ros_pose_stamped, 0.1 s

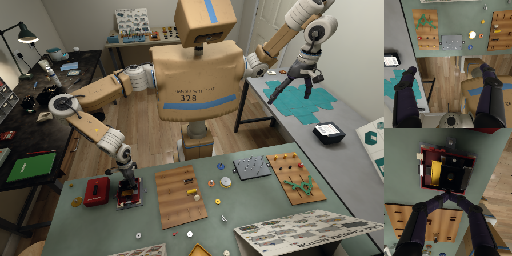R 292 -375 89, 0 0 -100, -99 -13 0, 0, tips 0 -6 145, 0 8 146. L 298 284 478, 0 0 -100, 0 -100 0, 126, tips 0 75 146, 0 -74 147. Base. Camera 773 -179 888, -69 13 -71, 20 98 -1
right_pose: {position: {x: 0.2923, y: -0.3749, z: 0.0890}, orientation: {x: -0.752, y: 0.659, z: -0.002, w: 0.001}}
right_gripper: {position: 0.0000}
right_thumb: {thumb_x: 0.0000, thumb_y: -0.0059, thumb_z: 0.1454}
right_index: {index_x: 0.0000, index_y: 0.0077, index_z: 0.1460}
left_pose: {position: {x: 0.2981, y: 0.2841, z: 0.4775}, orientation: {x: 1.000, y: 0.000, z: -0.001, w: 0.001}}
left_gripper: {position: 0.1261}
left_thumb: {thumb_x: 0.0000, thumb_y: 0.0746, thumb_z: 0.1460}
left_index: {index_x: 0.0000, index_y: -0.0741, index_z: 0.1465}
base: {forward: 0.0000, left: 0.0000, turn_left: 0.000}

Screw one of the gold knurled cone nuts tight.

right_pose: {position: {x: 0.2909, y: -0.3763, z: 0.0811}, orientation: {x: -0.559, y: 0.829, z: -0.002, w: 0.000}}
right_thumb: {thumb_x: 0.0000, thumb_y: -0.0047, thumb_z: 0.1452}
right_index: {index_x: 0.0000, index_y: 0.0044, index_z: 0.1452}
left_pose: {position: {x: 0.2981, y: 0.2838, z: 0.4775}, orientation: {x: 1.000, y: 0.000, z: -0.001, w: 0.000}}
base: {forward: -0.0001, left: -0.0003, turn_left: 0.000}
